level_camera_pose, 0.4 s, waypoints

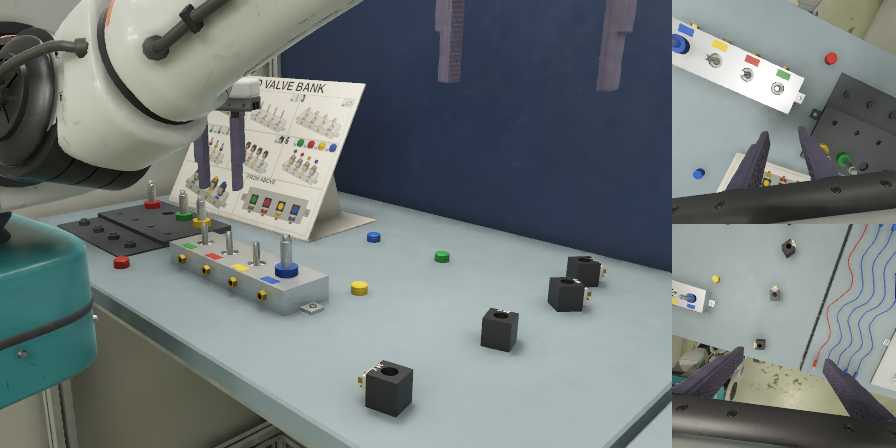R 160 30 566, 0 100 0, 80 0 -61, 128. L -187 234 1042, 0 100 0, -97 0 24, 46. Base. Camera 339, 0 28 96, 100 -1 0
R540508392500600500580500439128 L453558511500600500403500524046 B500500500

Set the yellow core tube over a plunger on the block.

L442562531500600500403500475046
